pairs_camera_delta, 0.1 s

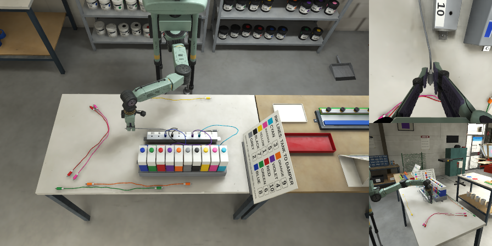R -311 23 1554, -11 60 79, 6 80 -60, 12. Base. Camera 1434, 3 -51 -86

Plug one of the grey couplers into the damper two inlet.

position x=+45 y=-26 z=-33 rotation rx=-9.4 ry=+0.2 rz=-1.0 grip=-12
